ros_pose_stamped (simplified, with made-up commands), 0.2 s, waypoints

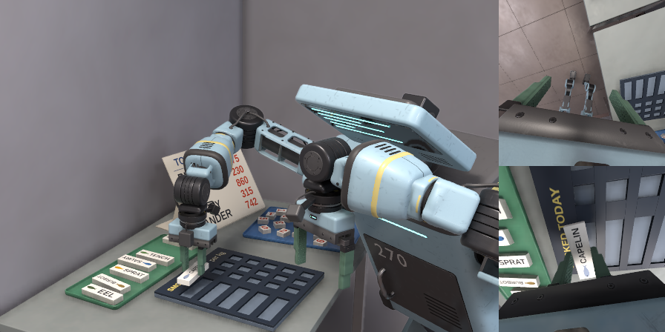R 436 -405 63, 0 -1 -100, -55 83 -1, 33. L 428 62 249, 0 0 -100, 0 -100 0, 110. Base. Camera 1109 813 741, -55 -79 -28, -82 57 0
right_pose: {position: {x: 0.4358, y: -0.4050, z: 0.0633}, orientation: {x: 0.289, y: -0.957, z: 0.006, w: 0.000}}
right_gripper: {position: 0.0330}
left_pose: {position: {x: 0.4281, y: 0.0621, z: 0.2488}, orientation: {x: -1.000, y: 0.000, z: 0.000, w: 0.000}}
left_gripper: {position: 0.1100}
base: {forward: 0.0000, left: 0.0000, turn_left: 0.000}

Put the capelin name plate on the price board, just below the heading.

right_pose: {position: {x: 0.4391, y: -0.3869, z: 0.0579}, orientation: {x: 0.244, y: -0.970, z: 0.005, w: -0.001}}
right_gripper: {position: 0.0277}
left_pose: {position: {x: 0.4278, y: 0.0618, z: 0.2490}, orientation: {x: -1.000, y: 0.000, z: 0.000, w: 0.000}}
